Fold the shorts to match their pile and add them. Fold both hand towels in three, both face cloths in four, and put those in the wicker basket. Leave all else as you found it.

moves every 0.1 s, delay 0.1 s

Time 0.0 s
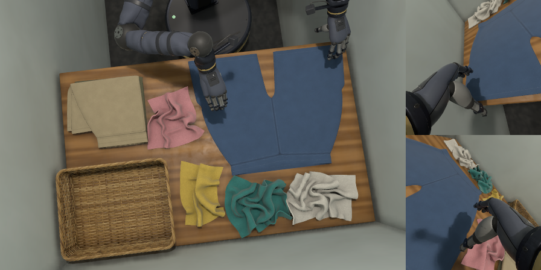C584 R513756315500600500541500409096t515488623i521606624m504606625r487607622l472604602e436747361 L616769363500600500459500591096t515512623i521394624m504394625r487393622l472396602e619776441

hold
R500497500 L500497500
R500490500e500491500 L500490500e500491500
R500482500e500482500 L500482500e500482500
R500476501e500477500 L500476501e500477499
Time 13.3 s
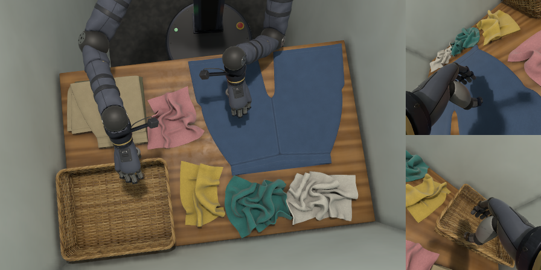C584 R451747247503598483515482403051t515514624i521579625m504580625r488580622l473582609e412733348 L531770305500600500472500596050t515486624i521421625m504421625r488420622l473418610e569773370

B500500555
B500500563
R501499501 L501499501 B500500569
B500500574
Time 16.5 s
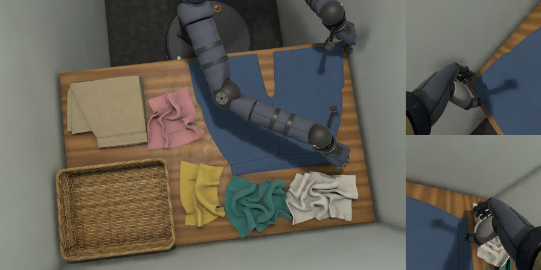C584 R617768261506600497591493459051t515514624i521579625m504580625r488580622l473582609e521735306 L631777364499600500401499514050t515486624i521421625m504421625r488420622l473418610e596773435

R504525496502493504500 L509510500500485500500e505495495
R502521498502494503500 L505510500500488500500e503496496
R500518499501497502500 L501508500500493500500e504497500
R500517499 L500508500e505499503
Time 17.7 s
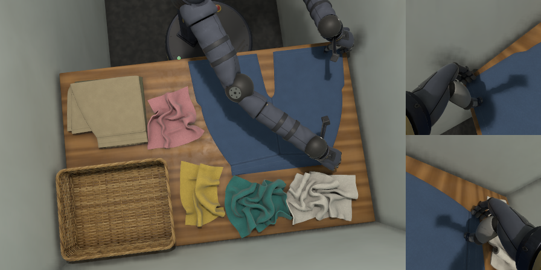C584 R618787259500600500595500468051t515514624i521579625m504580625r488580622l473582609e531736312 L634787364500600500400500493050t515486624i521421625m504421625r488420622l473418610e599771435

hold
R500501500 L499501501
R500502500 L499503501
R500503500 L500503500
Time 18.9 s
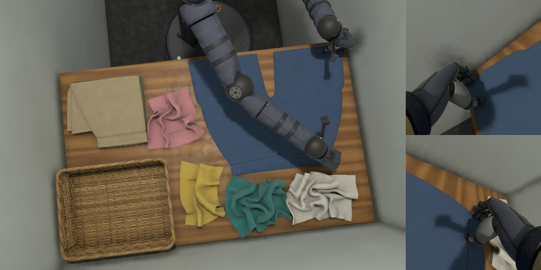C584 R618788259500600500595500468051t515514624i521579625m504579625r488580622l473582609e531736312 L634789364500600500400500493050t515486624i521421625m504421625r488420622l473418610e598772436

R497502501t502532493i500484498m500491499 L497502499t502469492i500516497m500508498r500506500
R497502501t504544484i499476494m500487497r500496500l500496500 L497501500t504455483i499524494m500513497r500505500l500506500
R497501501t504537484i499477494m500486497r500495500l500495500 L498501500t504462484i499522494m500513498r500506500l500506500
R497500501t503521490i500483495m500488497r500492500l500492500 L498500500t503478490i499516495m500512498r500508500l500508500
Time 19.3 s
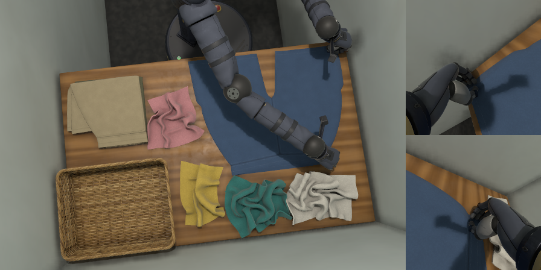C584 R617789260500600500595500468002t518549615i520561622m504570623r488574622l473576609e530737312 L633789364500600500400500493002t517451615i520439622m504431623r488427622l472425610e598772436

R497500501t497472511i501509504m500502503r500497500l500497500 L497500500t501494499i500512497m500508499r500509500l500509500
R498500501t497473511i501507503m500503504r500497500l500497500 L497500500t500500502i500510498m500505500r500508500l500508499
R498500501i500508503 L497501500t499505504i500508499m500502501r500507500l500507499
R497501501t499493502i500501501m500499501r500496500l500496500 L497501499t499508505i500503500m500500502r500505500
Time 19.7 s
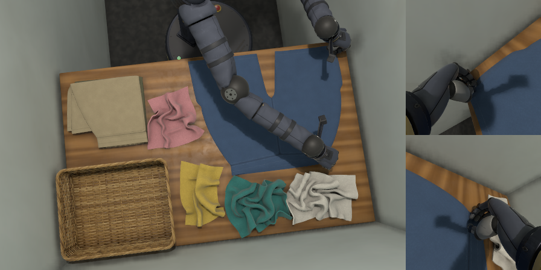C584 R616788260500600500595500468019t515532623i521565625m504566625r488569622l473570609e528738311 L632789364500600500400500493000t517448616i520442623m504440622r488437622l472435609e597772436

R497502500t501508499i500498500m500499500r500494500l500494500 L498500499t499510505i500501501m500498502r500502500l500501500
R497502500t502520495i500492498m500496499 L498500500t499517507i501494502m500496502r500499500
R497502501t503532487i499485495m500492497r500496500 L497500500t499515505i501496502m500498502r500498500l500498500
R497502501t505537479i499479491m500488495l500498500 L497501500t499505503i500500501m500502501r500505500l500504500
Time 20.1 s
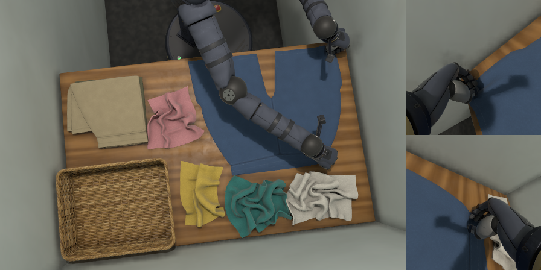C584 R615788260500600500595500468008t516540622i521562624m504565625r488563622l472565609e526739311 L631789364500600500400500493007t516461622i521440624m504439624r488439622l472437609e597773436

R497501501t504527483i499483493r500497500l500498500 L498501500t500498501i500503501
R497500500t504520488i499483493m500494498l500497500 L497502500i500505500m500505500
R497500500i499482493m501496499r500497500l500497500 L497502500t500496500i500505500m500505500r500506500l500505500
R497500501t499486508i500501502m500502504r500495500l500495500 L497502500t500496500i500506499m500505500r500506500
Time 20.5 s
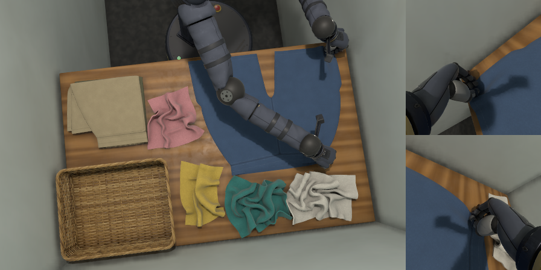C584 R614789261500600500595500468000t516555616i520559624m504556622r488560622l472562609e524740310 L630788364500600500400500493005t515462624i521442626m504442625r488444622l472441609e596773435

Rt499487508i500500502m500501504r500495500l500495500 Li500506500m500505500r500506500l500505500
Rt499489507i500499501m500500503r500494500l500495500 Lt500496500i500506500m500505500r500506499l501505500
Rt500497503i500496500m500497501r500494500l500495500 Lt500495500i500507499m500505500l501505500
Rt500502501i500495500m500495500r500494500l500495500 Lt500495500i500507498m500505500l500505500
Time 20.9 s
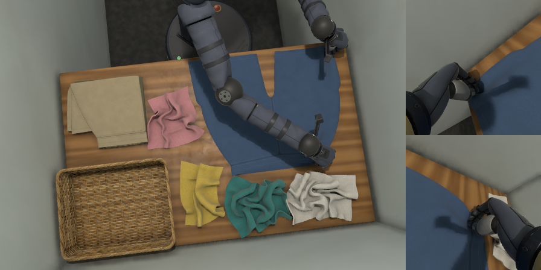C584 R613788261500600500595500468000t515543624i521559625m504556625r488554622l472556609e523741310 L629788364500600500400500493000t515459625i521446627m504447626r487452622l472447609e596773435

Rt500503500i500495500m500495500r500494500l500495500 Lt500494500m500506500l500503500
R500502500t500504500i500494500m500495500l501495500 Lt501490497i499506498m500503499
Ri500494500m500494500 Lt503473488i498515494m501507496
Ri500493499 Lt506456475i496525487m501512492
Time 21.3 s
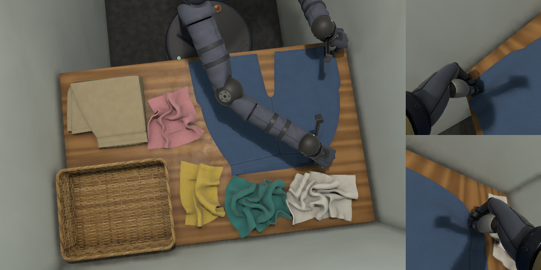C584 R613788261500600500595500468000t515544625i521554626m504552626r488547622l472550609e523740310 L629788363500600500400500493000t515457625i521449626m504452626r487453621l472451609e596773435

Rt501507498m500497499 Lt507454472i497528485m501513493
Rt503525490i498486494m501493496
Rt506541478i497478489m501489493
Rt508547471i497474486m501487492
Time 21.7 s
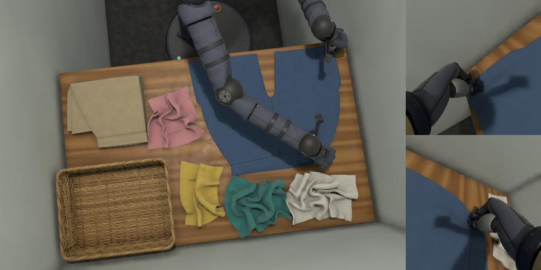C584 R613788261500600500595500468000t514547625i521552626m504549626r488547622l473549609e523740310 L629789364500600500400500493000t514451624i522450626m504452625r487453621l472451609e596773435

Rt508544472
hold
hold
hold
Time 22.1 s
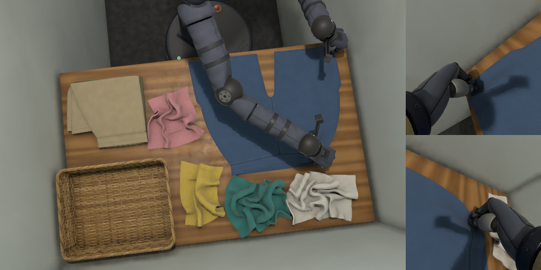C584 R613788261500600500595500467000t514551623i522552626m504550625r488547622l473549609e523740310 L629789363500600500400500493000t514451624i522450626m504452625r487453621l472451609e596773435

hold
hold
hold
hold
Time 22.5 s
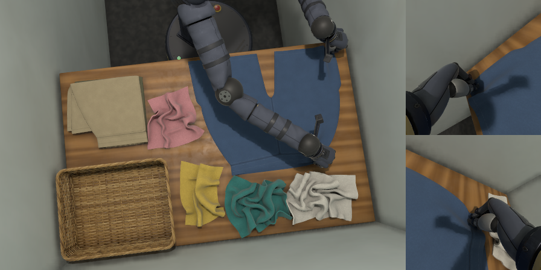C584 R613788261500600500595500467000t514551623i522552626m504550625r488547622l473549609e523740310 L629789363500600500400500493000t514451624i522450626m504452625r487453621l472451609e596773435

hold
hold
hold
hold
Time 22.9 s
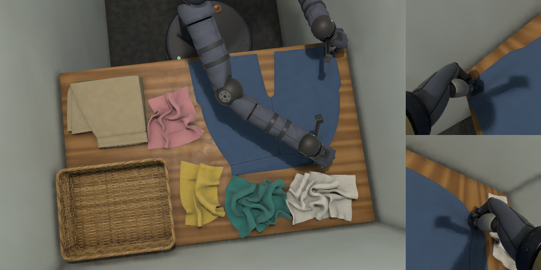C584 R613788261500600500595500467000t514551623i522552626m504550625r488547622l473549609e523740310 L629789363500600500400500493000t514451624i522450626m504452625r487453621l472451609e596773435

hold
hold
hold
hold
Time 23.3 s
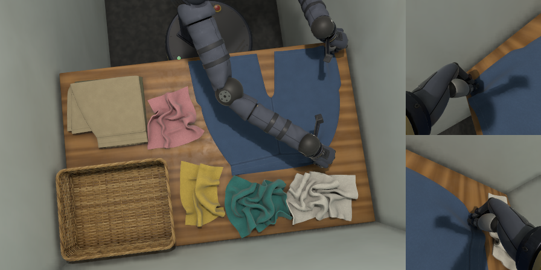C584 R613788261500600500595500467000t514551623i522552626m504550625r488547622l473549609e523740310 L629789363500600500400500493000t514451624i522450626m504452625r487453621l472451609e596773435

R500500500t507536477i497476488m501488493r500501500l499501500 L500499500t507463477i496525487m501511494r500499501l500499500
R500497500t504520489i498485493m500494496r500502500l499503500 L500497500t504479489i498515493m500505496r500498501l500498500
R501495500t502492500i499502499m500507500r500510500l499513501 L500495500t502506499i500495500m500491501r500489501l499489501
R501494500t502489502i499500500m501502501r500505500l500505500 L500494500t502506501i500499500m501497500r500496500l500496500
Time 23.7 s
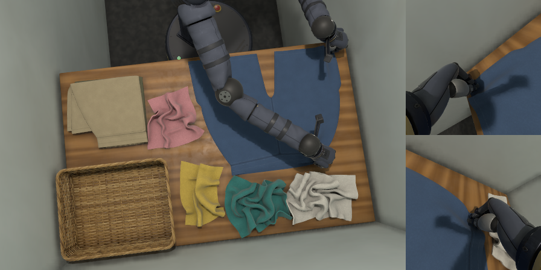C584 R613788261500600500595500468000t514554622i524550625m503549625r488548622l472550609e523740310 L629788364500600500400500493000t512452623i519447626m503452625r487452622l472450609e596773435

R500494501t501480503i497509501m500509501r500508500l500508500 L500494500t503514501i502493500m501490501r500490500l500493500
R500494501t501486503i499504500m500504500r500503500l501501499 L500494500t501508501i501499499m500496500r500498499
R500494500t501479503i500512500m500513501r500509499l499510500 L500494500t501513500i500490499m500489500r500489500l500492500
R500494500t501492502i499503500m501503500r500503500l500502500 L500494500t500503500i501498499m500498500r500497500l500496500
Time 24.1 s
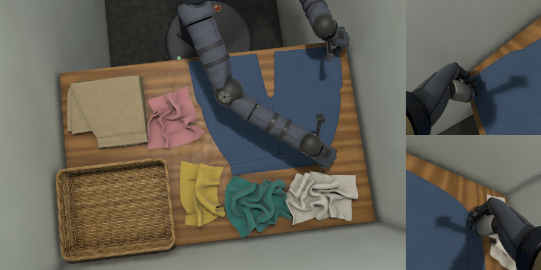C584 R613785261500600500595500467000t515540623i522556625m503556625r488557622l472559609e523740309 L629785363500600500400500493005t515463624i521443626m504443625r487443622l472442609e596772434

R500495500t500489501i499510500m501510500r500510500l500509500 L500494500t500510500i500490500m500490500r500490500l500490500
R499495500499500499500t500497500i499503500m500503500r500504500l501503500 L499495500500500499500t500504500i500497500m500497500r500497500l500495500e494501496
R498495500t500488500i500511500m500511500r500511500l500510500 L498495499t500512500i500489500m500488500r500489500l500490500e489503494
R496495501t500498500i500502500m500502500r500502500l501502500 L496496499500500499500t500503500i500497500m500497500r500497500l500497500e488504494
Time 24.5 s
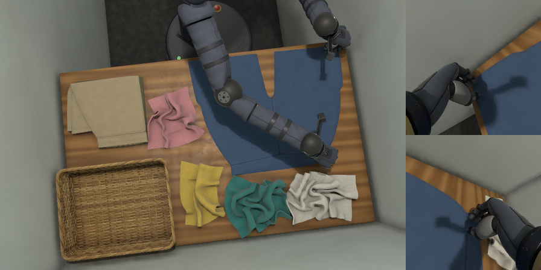C584 R613783261501600499595499468019t515530624i521564626m504564625r488565622l472567609e522739309 L629783363500600500400500493021t515471624i521435625m504435625r487435622l472433609e596772433

R496496501500500499500t500490500i500509500m500509500r500509500l500509500 L496496499t500510500i500490500m500490500r500490500l500490500e489503494
R497496501t500498500i500502500m500502500r500502500l500502500 L497496500t500503500i500497500m500498500r500497500l501496500e489502495
R497496501t500490500i500510500m500510500r500510500l500511500 L497496500500500499500t500511500i500489500m500490500r500490500l501490500e490502495
R496496501t500498500i500502500m500502500r500502500l500502500 L496496499t500503500i500498500m500498500r500498500l500497500e491502495
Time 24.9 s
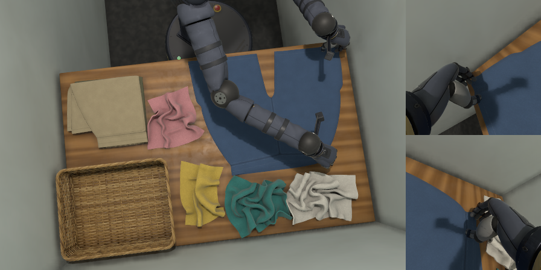C584 R611781261502600499595498468034t515522625i521572626m504571625r487572622l472574610e519740308 L627781363501600500400501493037t515479624i521427625m504427625r487426622l472425609e591773431

R496497501500500499500t500490500i500509500m500509500r500509500l500510500 L495497499t500510500i500490500m500490500r500490500l500490500e492501495
R496496501t500498500i500501500m500502500r500501500l500501500 L495496499500500499500t500503500i500498500m500497500r500498500l500496500e491501496
R496497501t500490500i500510500m500510500r500510500l500509499 L496497500t500511500i500490500m500489500r500490500l500490499e491501496
R495497501t500498500i500502500m500502500r500502500l501502500 L496497499t500502500i500498500m500498500r500498500l500499499e492501496
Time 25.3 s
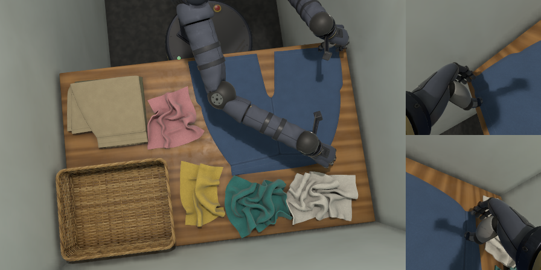C584 R610779262503600499595497468048t515515625i521578626m504579625r487579622l472581610e517740307 L626780363503600500400503493053t515487624i521419625m504419626r487419622l472416610e587774429

R495497502t500490500i500510500m500509500r500510500l500510499 L496497499t500510500i500490500m500490500r500490500l500495499e494500496
R496497501500500499500t501485500i500515500m500514500r500514500l500513497 L497497499t501512500i500488500m500488500r500487500l500492498e495500497
Rm500514500r500514500 Ll500491498
hold
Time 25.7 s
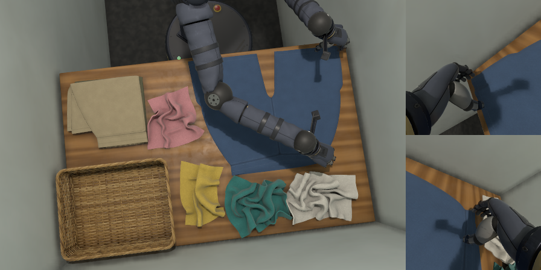C584 R608778262503600499595496468074t515503625i521592626m504591626r487592622l472594608e514741306 L624778362503600500400503493077t515499624i521407626m504407626r487406622l472407608e584774427

Ri500502499 Lt500503500l500497499
Ll500498499
L500501501
R501502500500499500500 L501503500
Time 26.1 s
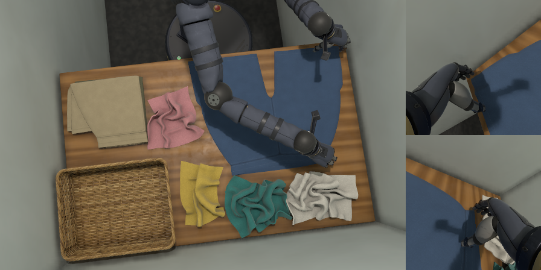C584 R608778262503600499595496468085t515497625i521597625m504596625r487597622l472596607e514741306 L624778362503600500400503493085t515503624i521404626m504403626r487402622l472404606e584774427

R502506500 L502506500e506501505
R504510499500498501500 L504511500500501500500e512500508
R505514499500498501500 L506513500500502500500e515500511
R505514499500497501500 L506514500500502501500e515500511
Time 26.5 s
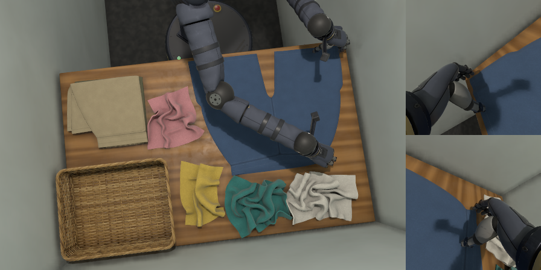C584 R609782261503600499595497470085t515497625i521597625m504596625r487597622l472596607e516741307 L625782362503600500400503494085t515503624i521404626m504403626r487402622l473404607e586774429

R503514499500497501500 L505514500500502501500e514499510
R502510500 L502511500e511499508
R500507500 L500507500e508499505
R499506500 L500505501e506499504
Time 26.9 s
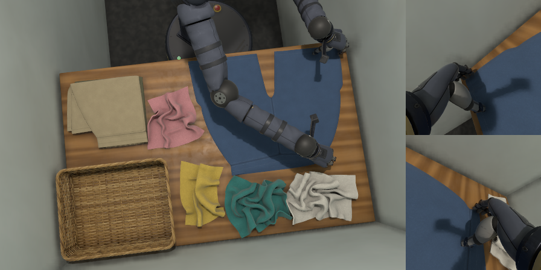C584 R610787261502600500596498473085t515497625i521597625m504596625r487597622l472596607e519741309 L627787362502600500400502496085t515503624i521404626m504403626r487402622l473404607e592774433

R500505500 L500504500e506499504
R500504500 L500504500e506498503
R500503500 L500503500e506498503
hold
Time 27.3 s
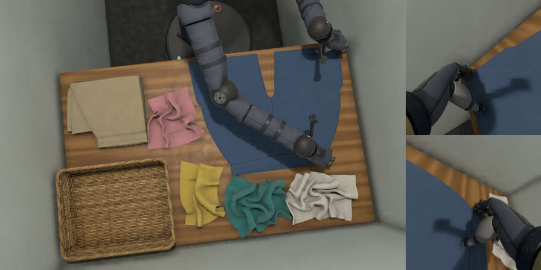C584 R610788261502600499596498472085t515497625i521597625m504597625r487597622l472596607e519742309 L627789362502600500400502496085t515504624i521404626m504403626r487402622l473404607e595773435

Rt499500500
Lt500499500
hold
Rt500503500i500497500m500498500r500498500l500499500 Lt500497500i500502500m501502500r500503500l499500500
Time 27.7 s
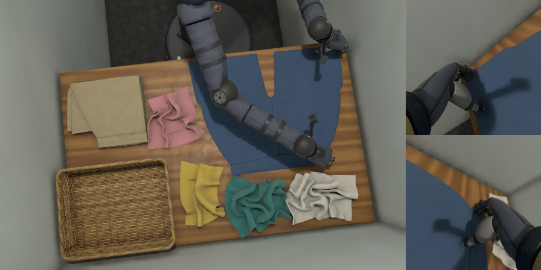C584 R610788261502600499596498472085t515496625i521597625m504597625r487597622l472596607e519742309 L627789362502600500400502496085t515503624i521404626m504403626r487402622l473404607e596773435

R499502500t500515501i499491501m500496500r500494500l500496502 L499503500t501484502i499508501m501504500r500506500l500503501
R498502501t501533500i499482501m500491500r500494500 L498503500t501467500i499517501m500509500
R497503501t502549493i499474499m500485499r500494500l500498501 L498503500t503450493i499525499m500514499r500505500l500502501
R498503500t503546490i500476498m500485499r500494500l500497501 L498504501t503454490i500522498m500513499r500504500l499500500
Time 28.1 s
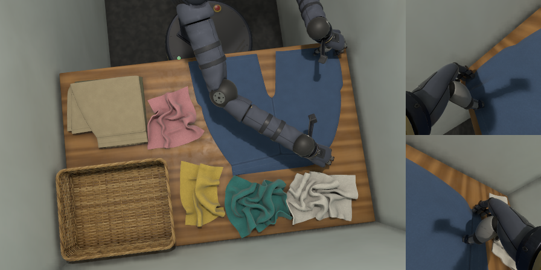C584 R609788262502600499596498472061t516512626i520585626m504591625r487592622l472592608e519742309 L626788362502600500400502496061t515488626i520415627m504409626r487408622l473410609e596773435

R499504500t503538485i500474494m501478497r500489500l500490501 L499505501t503462485i500525494m500521497r500510500l499506500
R498503500t502517491i500481495m500481498r500487500l499489501 L498503500t502482491i500519495m500519498r500512500l499509501
R496502501t499497500i500494498m500492499r500493500l499495500 L496502500t500502500i500506498m500509499r500508500l500505501
R496501501t498483506i500502500m500501501r500494500l500495499 L496502500t498518506i500499500m500500501r500507500l500507500
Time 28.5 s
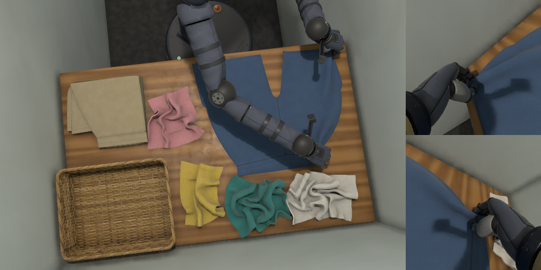C584 R609789262502600499596498472002t518549616i521564623m504568623r487579622l472581610e517743309 L626789362502600500400502496003t518450616i521434624m504431623r487419622l472417609e595773435

R497501500500500500500t497464508i500517502m500515502r500504500l501504500 L496502500t497537509i500484502m500487502r500497500l501498500
R497501500t498474507i500509502m500505502r500495500l501495500 Lt497528508i500492502m500496502r500506499l500504500
R497501501t499477503i500517502m500512502r500504500l500504500 L497502500t498530503i501484502m500488502r500496499l500496499
R498503501t499491501i501507501m500503502r500499500l500498500 L497503500t499518501i501494501m500497501r500502500l500502499
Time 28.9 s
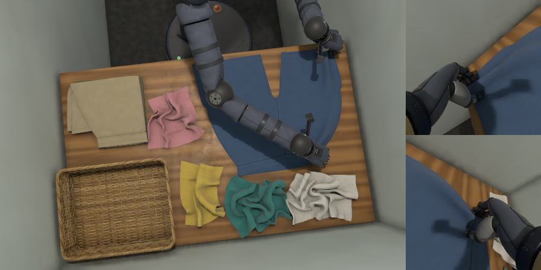C584 R608788262502600499596497472040t515521624i521575625m504576625r487577622l473580610e516744308 L624789362502600500400502496038t515477624i521425625m504424625r487422622l472419610e595774435

R498503500500500500500t500490500i501509500m500506501r500503500l500503500 L496504500t500518500i500495500m500494500r500497500l500499499
R497503500t500496501i501501500m500501501r500498500l500498500 L496504500t500509500i500502499m500499500r500502500l500503500
R496503500t500507499i500498499m500499499r500496500l500496500 L496504500t501487499i500505499m500503499r500504500l500504500e501500501
R497503500t501522497i499489499m500494499 L496503499501500499500t503465494i500514498m500509498e504499502
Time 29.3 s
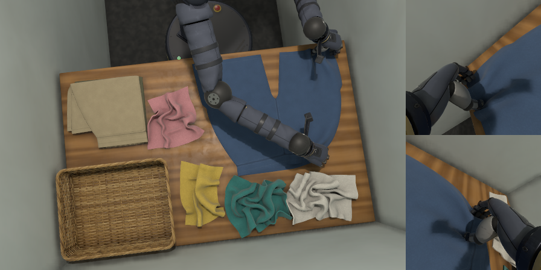C584 R607788262503600499596497472053t515514625i522583626m504581626r487578622l472581610e514744308 L623789362502600500400502496058t514492625i521420625m504419626r487421622l472420609e594774435

R497504500t503536490i499481497m500489497 L497503500t505450485i499521496m500514497e503500502
R498503501t505543483i499476495m500486497r500498500l500498500 L498503500t505455482i499522495m500514497r500504500l500503500
Rt503529487i500481495m500488497r500495500l500495500 Lt502477490i499516496m500512498r500508500l500508500
Rt500508498i500491498m500492499r500492500l500492500 Lt500497500i500509498r500509500l500509500
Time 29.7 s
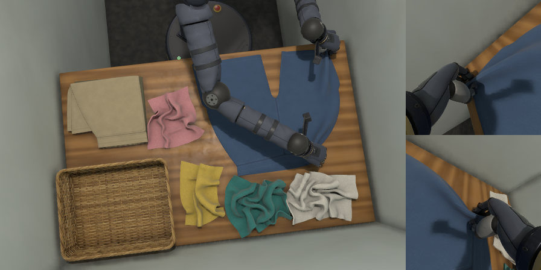C584 R606789263503600499596497472002t518550615i521565623m504569623r487575622l472577610e513745308 L622789362503600500400503496000t518449614i520435623m504432623r487426622l472424609e595773435

R499501500500500499500t499498503i500494500m500496501r500492500l500492500 Lt499505505i500507499m500504500r500508500l500508500
R500501500t498492505i500497500m500499501r500494499l500494500 L500502500t498511507i500503500m500503501r500506500l500506500
Rt498490505i500498500m500499501r500495499l500495500 Lt498512507i500502500m500502501r500504500l500504500
Rt498491504i500499500r500496500l500496500 Lt498511505i500501500r500504500l500504500
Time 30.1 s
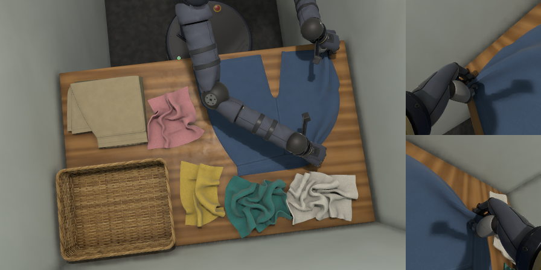C584 R606789263504600499596496472005t517545619i521565624m504565624r487566622l472568610e512745308 L622789362503600500400503496004t517455619i520436624m504436624r487436622l472434609e595773435

Rt499493503i500501501m500500501 Lr500503500l500503500
Rt500494502 Lt499506502i500500501
Rr500499500l500499500 Lt499506502i500499501m500500501
Rt500496501r500498500 Lr500501500l500501500
